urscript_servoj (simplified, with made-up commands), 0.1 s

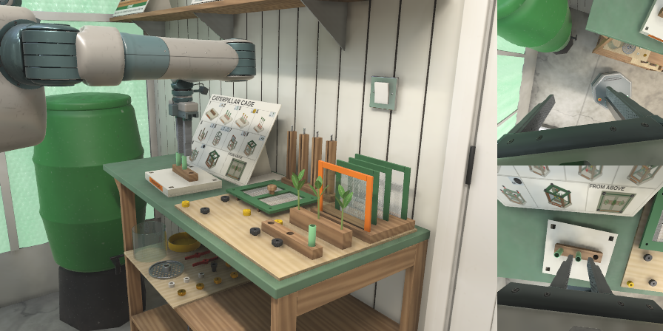R joints 88 26 -96 95 -93 83 -86, 625 -96 116, 0 0 -100, -43 -90 0, 36. L joints 110 78 -83 128 -69 108 -127, 397 420 339, 0 0 -100, 0 -100 0, 128. Torso joints 782. Base. Camera -484 -1012 456, 83 50 -26, 52 -86 0
right: servoj([1.5353, 0.4546, -1.6801, 1.6512, -1.6162, 1.4416, -1.4980])
right: rq_move(183)
left: servoj([1.9245, 1.3699, -1.4420, 2.2353, -1.2100, 1.8932, -2.2124])
left: rq_move(0)
set_torso([0.782])
set_base([0.000, 0.000, 0.0000])

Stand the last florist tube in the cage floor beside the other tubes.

right: servoj([1.5587, 0.5460, -1.6710, 1.7489, -1.6023, 1.4613, -1.4935])
left: servoj([1.9251, 1.3686, -1.4417, 2.2360, -1.2092, 1.8935, -2.2103])
set_base([0.000, 0.000, -0.0001])
